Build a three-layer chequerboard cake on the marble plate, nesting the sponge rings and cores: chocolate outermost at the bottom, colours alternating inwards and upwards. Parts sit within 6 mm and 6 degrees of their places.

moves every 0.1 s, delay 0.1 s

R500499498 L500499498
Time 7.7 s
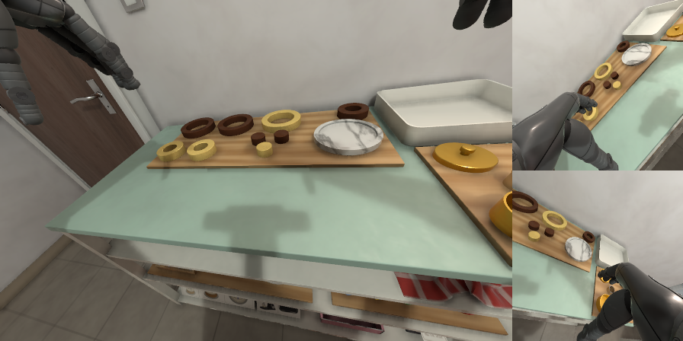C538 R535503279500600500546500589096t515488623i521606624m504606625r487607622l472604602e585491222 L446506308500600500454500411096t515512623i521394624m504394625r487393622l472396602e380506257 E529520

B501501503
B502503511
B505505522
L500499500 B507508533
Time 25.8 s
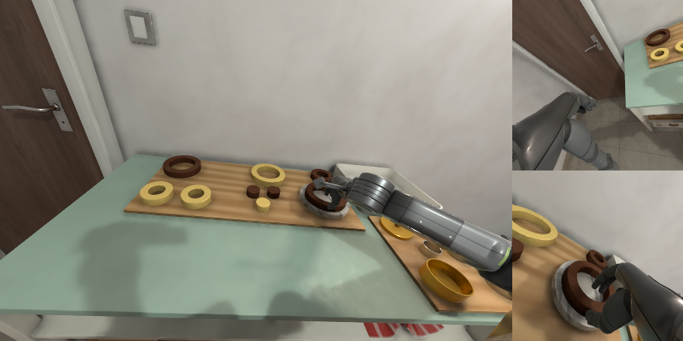C531 R574589363507596529522471593044t515517624i524576625m506576625r490541559l478541553e629561278 L391515236500600500552500415096t515512623i521394624m504394625r487393622l472396602e406508149 E468521

R453483501497494500500t500481500i499517500m500518500
R448488502497492500500t500483500i500518500m500518500r500500502l500500502
R446492502496491500500t500486499i500512500m500514500r500500502
R446494501496490501500r500500502e473484536
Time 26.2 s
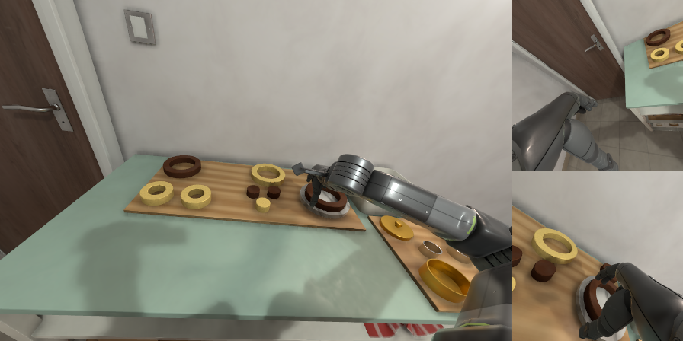C531 R554583363504597525513475596091t515494624i524600626m506599625r490540563l478540557e622556292 L391515236500600500552500415096t515512623i521394624m504394625r487393622l472396602e406507149 E468521

R447496501496489501500i500503499r500500502l500500502e472482533
R447496501496489501500r500500502e470482530
R445497501495488500500
R446498502495488500500
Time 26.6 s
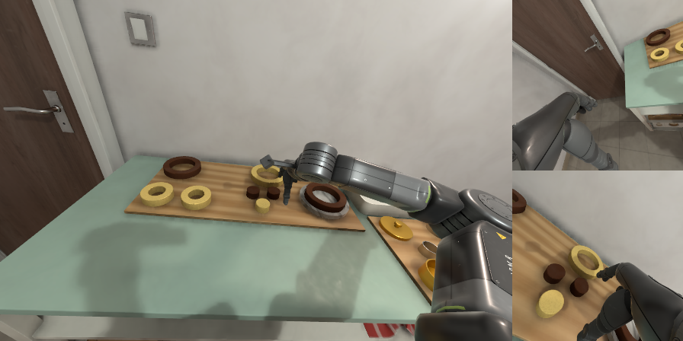C531 R531582364500598519497481598096t515489623i524603625m506605625r490540566l478540559e609550307 L391516237500600500552500415096t515512623i521394624m504394625r487393622l472396602e406508149 E468521

R447499502495487500500
R446500501495487500500l501499500
R446501501496488500500
R447502501496488499500
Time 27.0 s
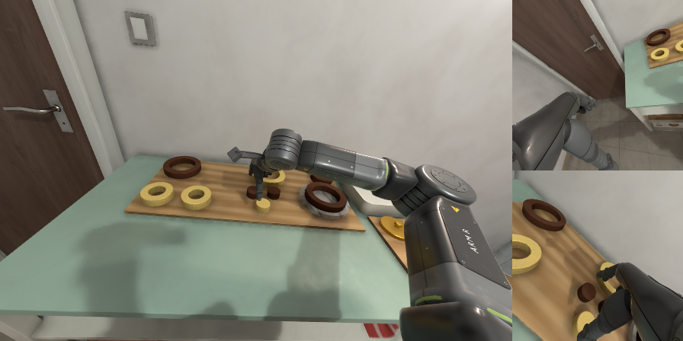C531 R510582365498599512481488597096t515489623i524603625m506605625r490540566l478539559e594545318 L391515236500600500552500415096t515512623i521394624m504394625r487393622l472396602e406508148 E468521

R446502501496488499500e458491516
R447504501496489499500
R447505501497490499500
R449508501497492500500
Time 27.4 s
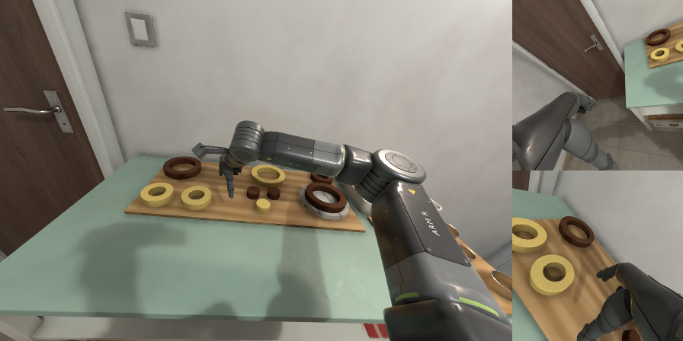C531 R484584365499600504462496593096t515489623i524603625m506605625r490540566l479539559e575542325 L391516237500600500552500415096t515512623i521394624m504394625r487393622l472396602e406508148 E468521

R451510501498493500500
R458513500498494500500
R470515500499496500500
R483514500500498500500
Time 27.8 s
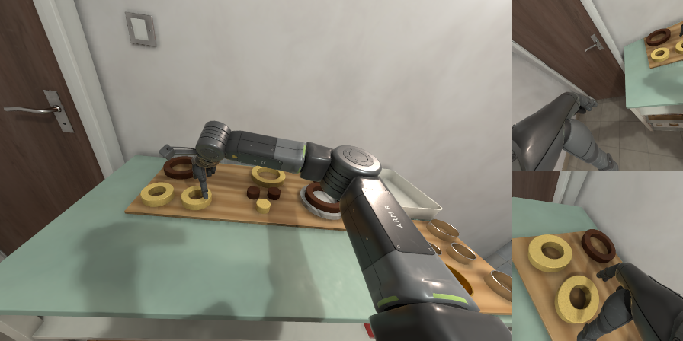C531 R464590365500600499453500588096t515489623i524603625m506605625r490540566l479539559e556543328 L391516236500600500552500415096t515512623i521394624m504394625r487393622l472396602e406508148 E468521

R494509500
hold
hold
hold
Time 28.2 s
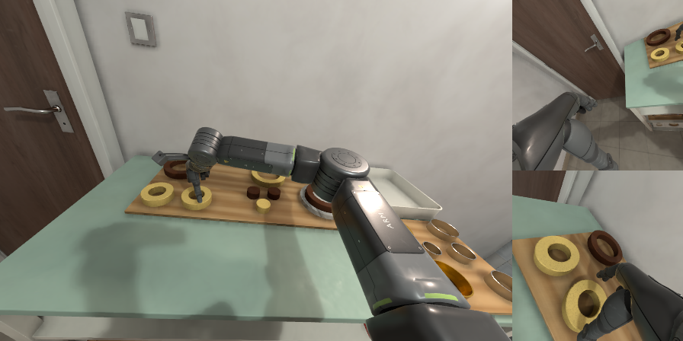C531 R461593365500600500452500588096t515489623i524603625m506605625r490540566l479539559e551545329 L391516236500600500552500415096t515512623i521394624m504394625r487393622l472396602e406508148 E468521

R501499500
hold
hold
R502498500
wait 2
R501499499
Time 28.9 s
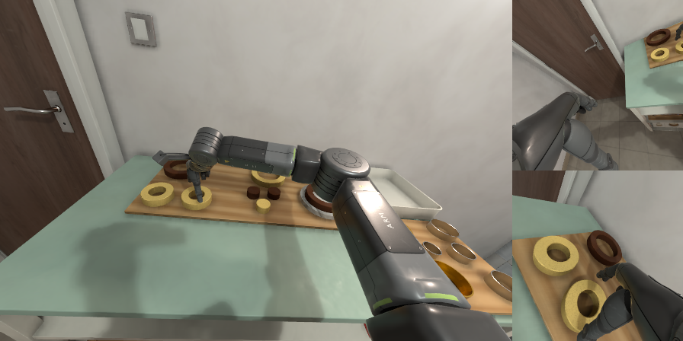C531 R461593366500600500452500588096t515489623i524603625m506605625r490540566l479539559e552545329 L391516236500600500552500415096t515512623i521394624m504394625r487393622l472396602e406508148 E468521

hold
R501503500
R502508500
R502513500
R501514500
R501511500
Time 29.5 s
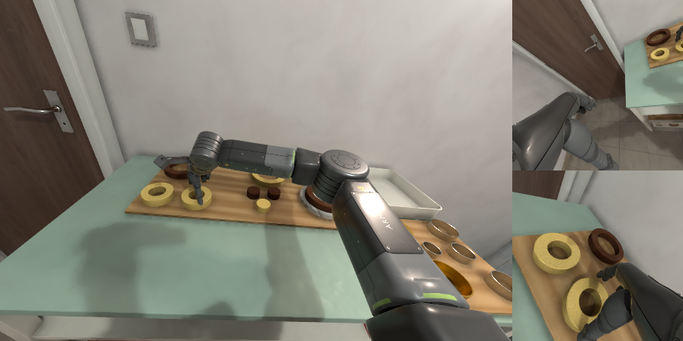C531 R462596366500600500452500588096t515489623i524603625m506605625r490540566l479539559e552547329 L391516236500600500552500415096t515512623i521394624m504394625r487393622l472396602e406508148 E468521

hold
hold
hold
hold
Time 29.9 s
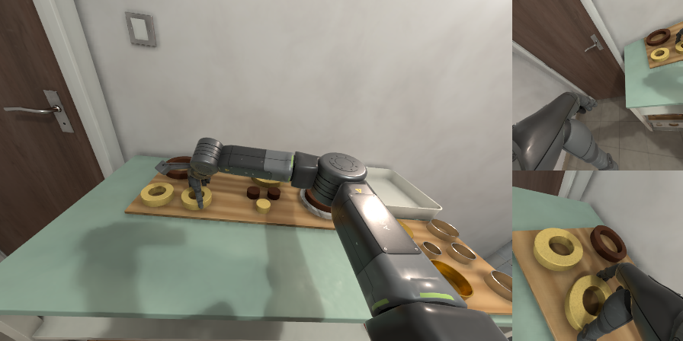C531 R462599366500600500452500588096t515489623i524603625m506605625r490540566l479539559e552548329 L391516236500600500552500415096t515512623i521394624m504394625r487393622l472396602e406508148 E468521

Rt500502500i500498500m500497500
Rt500507501i500493500m500491500
Rt500508501i500493500m500488500
Rt500506502i500501500m500500501
Rt500511503i500502500m500501501r500500497l500501498
Rl501500497
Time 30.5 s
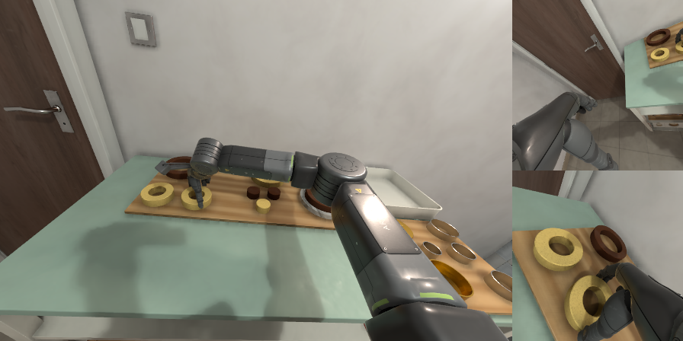C531 R462599366500600500452500588094t515490623i524599625m506599625r490540566l479539559e552548329 L391516236500600500552500415096t515512623i521394624m504394625r487393622l472396602e406508148 E468521

R501498500i500496501m500496500r500500497
R503489500r500500497l501500498
R507479500500501500500r500500497l500500498
R520471502500503500500l500500498
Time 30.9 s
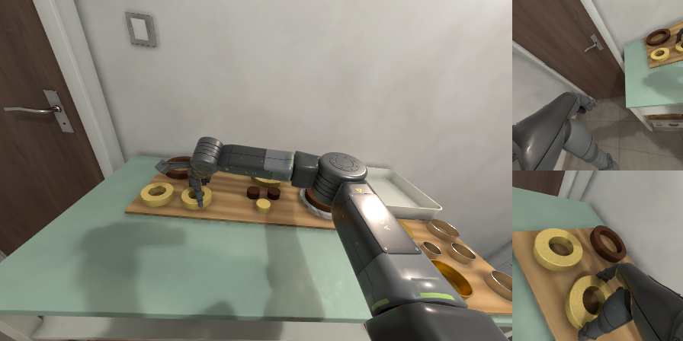C531 R462598366500600500452500588092t515493624i524600626m506600626r490540563l479539556e552547329 L391516236500600500552500415096t515512623i521394624m504394625r487393622l472396602e406508148 E468521

R535469503500504500500r500500497l500501498
R547473505500506500500
R553479505500507500500e541491493
R555484506500508500500t501507501r500501499l500501499e541493491
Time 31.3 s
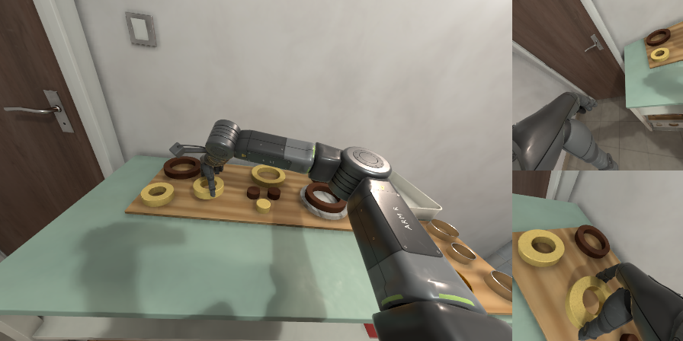C531 R475586367500600500458500591091t515494625i524600626m506599626r490540559l479540554e563543328 L391516236500600500552500415096t515512623i521394624m504394625r487393622l472396602e406508148 E468521

R555487506500510500500
R555489505500511500500
R555491505499511499500r500501499
R555493505499511499500
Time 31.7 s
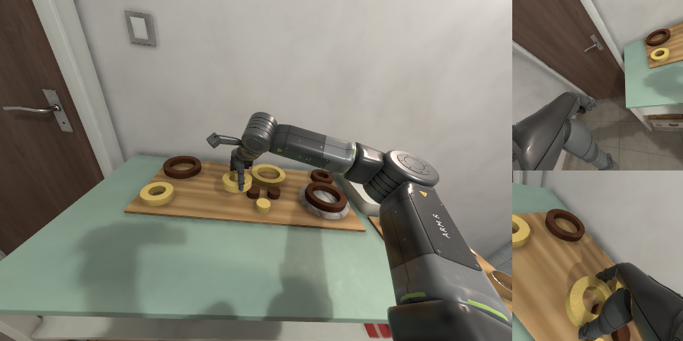C531 R498581369499600501471499596089t515495625i524599626m506599626r490541558l478541553e581541323 L391515236500600500552500415096t515512623i521394624m504394625r487393622l472396602e406508148 E468521

R555494505500512499500
R555495505500512500500
R556496505500512500500
R556498505500512499500
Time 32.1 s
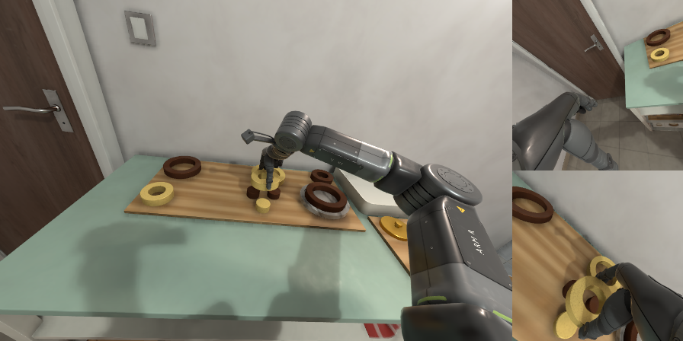C531 R522578372500600500488500599088t515496625i524599626m506598626r490542558l478541553e596544316 L391515236500600500552500415096t515512623i521394624m504394625r487393622l472396602e406508148 E468521

R555498505500512499500
R556499505500512500500
R555501505500511500500
R555503505500510499500
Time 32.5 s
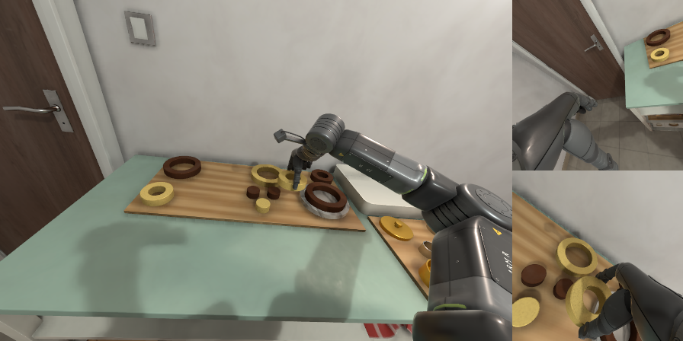C531 R545578375500600500506500600088t515496625i524599626m506598626r490542558l478541553e608549307 L391515236500600500552500415096t515512623i521394624m504394625r487393622l472396602e406508148 E468521

R554504505500509499500
R551506505500508500500
R546509504500506500500
R534511503500504499500
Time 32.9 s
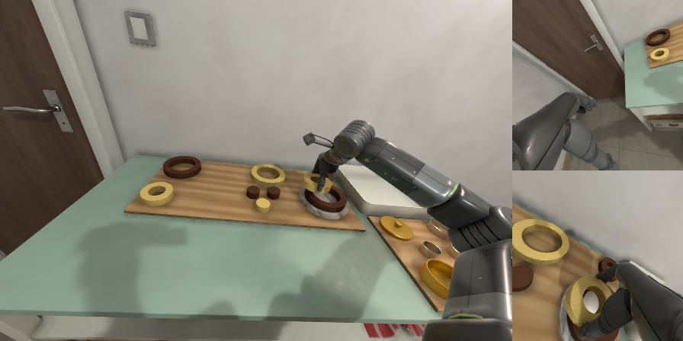C531 R568581377500600500519500598087t515496625i524598627m506598626r490542558l478541553e617553298 L391515236500600500552500415096t515512623i521394624m504394625r487393622l472396602e406508148 E468521

R521511501
R510507500500501500500
hold
hold
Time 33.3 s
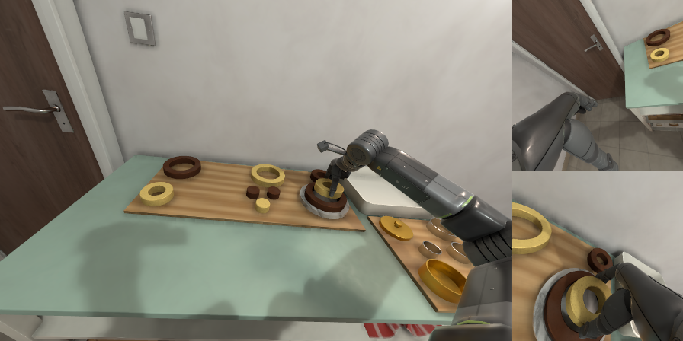C531 R579585378500600500523500597087t515496625i524598627m506598626r490542558l478541553e620556293 L391515236500600500552500415096t515512623i521394624m504394625r487393622l472396602e406508148 E468521

R499499499t499505501i500499500m500498500r500501499l500500499
hold
hold
Ri500501500
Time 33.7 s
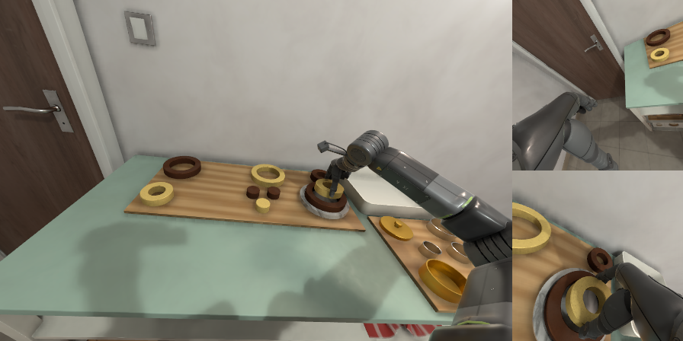C531 R579585378500600500523500597087t515496625i524597627m506597626r490542557l478541552e621556293 L391515236500600500552500415096t515512623i521394624m504394625r487393622l472396602e406508148 E468521

R499498499
hold
Rt501504500i500499500
hold
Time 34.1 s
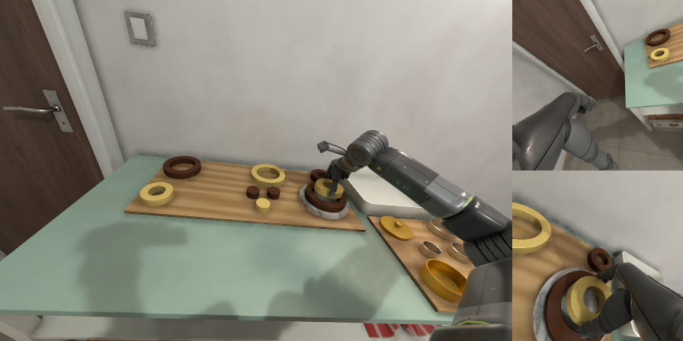C531 R579585378500600500523500597086t514497625i524599626m506598626r490542557l478541552e621556293 L391515236500600500552500415096t515512623i521394624m504394625r487393622l472396602e406508149 E468521

R499499500
R499501500t500504500i500498500m500497500
R499504500t500505500i500497500m500496500
R499507499t500505501
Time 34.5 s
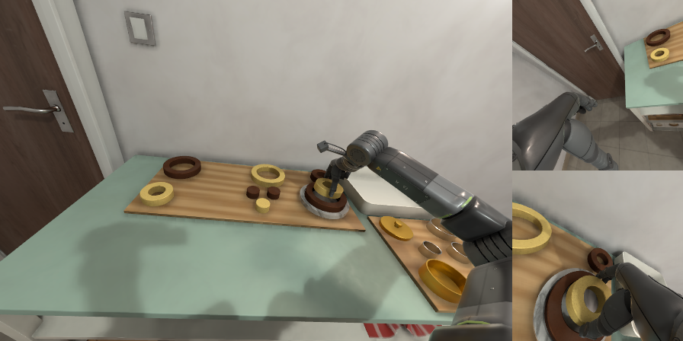C531 R579585378500600500523500597086t515498625i524599626m506598626r490542557l478541552e620556294 L391515236500600500552500415096t515512623i521394624m504394625r487393622l472396602e406508149 E468521

R499509499t500506501i500497500m500495500
R499509499i500497500
R500507500
R500504500
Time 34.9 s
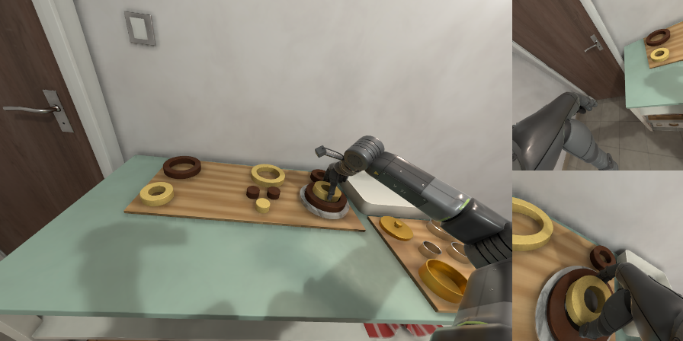C531 R578590378500600500523500597084t515498625i524597626m506596625r490542557l478541552e621556293 L391515236500600500552500415096t515512623i521394624m504394625r487393622l472396602e406508148 E468521

hold
R499500499
hold
hold
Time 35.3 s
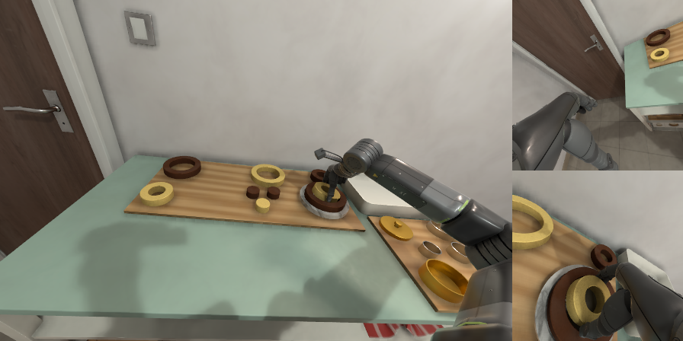C531 R579591378500600500523500597084t515498625i524596626m506596625r490542557l478541552e621556293 L391515236500600500552500415096t515512623i521394624m504394625r487393622l472396602e406508149 E468521

Rt500503500i500499500m500498500
R499498499t500499500i500501500m500501500
hold
Rt500498500i500502500m500502500
Rt500498500i500502500m500502500
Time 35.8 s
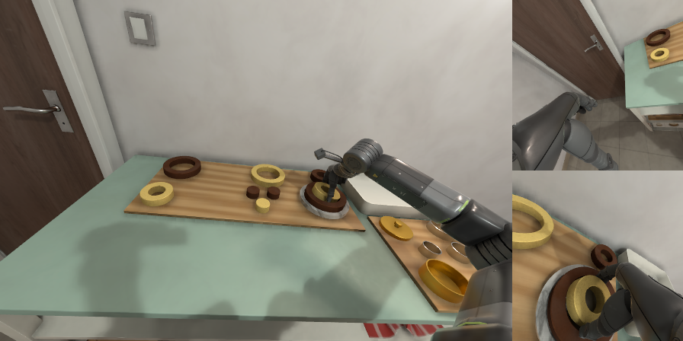C531 R578591378500600500523500597086t515497624i524597626m506597625r490542557l478541552e621556293 L391515236500600500552500415096t515512623i521394624m504394625r487393622l472396602e406508149 E468521

Rt500497500i500503500m500503500
R500498500t500494499i500506499m500507500r500499502l500499502
R499497500r500500504l501498503
R495490500500501500500t500496499r500499504l501499505
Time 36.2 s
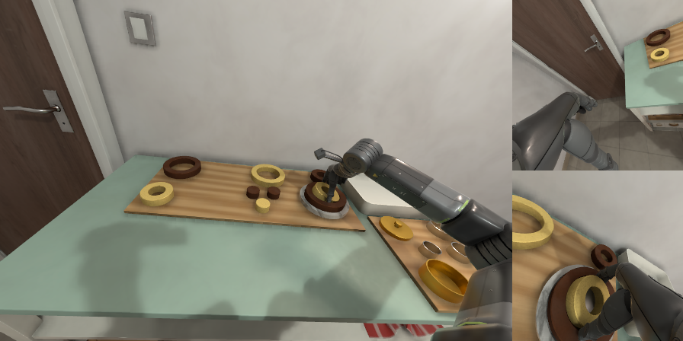C531 R578591378500600500523500597094t515493624i524602625m506601626r490542557l478541552e621556293 L391515236500600500552500415096t515512623i521394624m504394625r487393622l472396602e406508149 E468521

R488483500500502500500r500497504
R473482501500505500500r500498504l500500502
R457486502500508500500l500500502e478486528
R447491503500511499500e470482534
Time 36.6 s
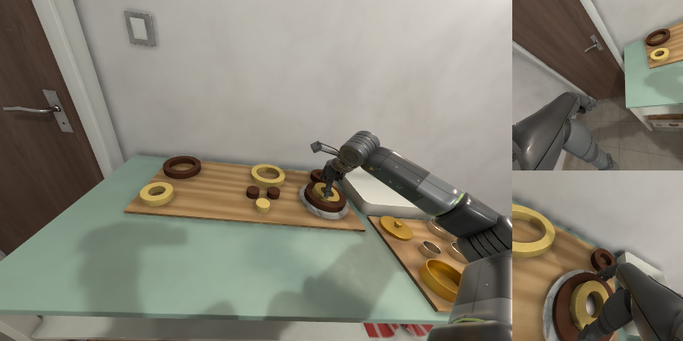C531 R575587378500600500525500597096t515489623i524605625m506605625r490540562l479539557e618555297 L391515236500600500552500415096t515512623i521394624m504394625r487393622l472396602e406508149 E468521

R445496503501513499500r500500502l500500502e465481535
R445502502500514500500
R445504503500514500500
R448509502500512500500r500501501
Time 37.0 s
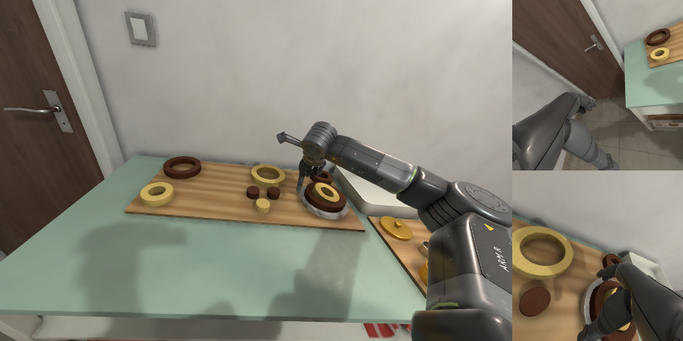C531 R550584380500600500544500590096t515489623i524605625m506605625r490540565l478539559e603547311 L391516236500600500552500415096t515512623i521394624m504394625r487393622l472396602e406508149 E468521

R456514501500509500500
R470517500500505500500
R483516500500502500500
R493510500
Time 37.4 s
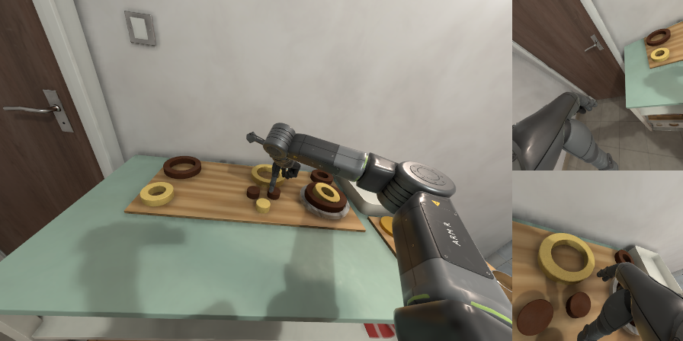C531 R532590381501600500556500583096t515489623i524605625m506605625r490540566l478539559e587545321 L391516236500600500552500415096t515512623i521394624m504394625r487393622l472396602e406508148 E468521

hold
hold
hold
hold
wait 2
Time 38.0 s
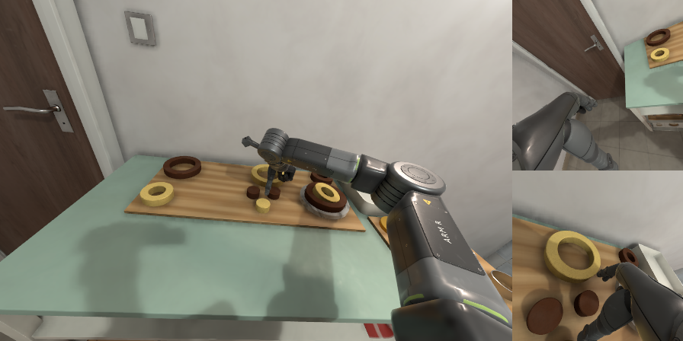C531 R530593381501600500556500583096t515489623i524605625m506605625r490540566l478539559e585546322 L391515236500600500552500415096t515512623i521394624m504394625r487393622l472396602e406508148 E468521

R501498499
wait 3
R503489500t500509501i500493501m501495500
R506478499501500501500t500515501i500487501m501489500
R517469499501497501500t500514501i500487500m500488500
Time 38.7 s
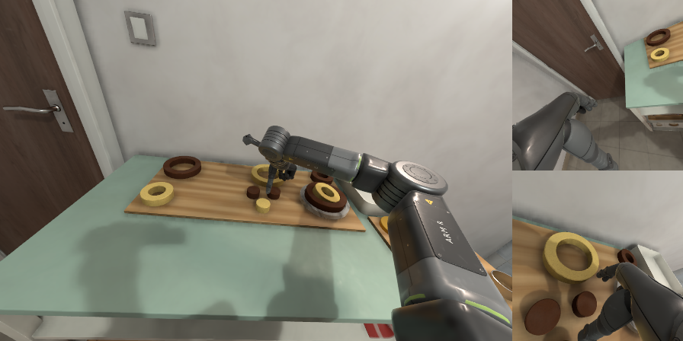C531 R531590381500600500556500583093t515494624i524600626m506602625r490540566l478539559e585546322 L391515236500600500552500415096t515512623i521394624m504394625r487393622l472396602e406508148 E468521

R529466499500494500500t500511500i500490500m500488500
R540471499500491500500t500512500i500489500m500488500
R547480499500487500500t500513500i500488500m500488500
R552488499500485500500t500512500i500489500m500488500
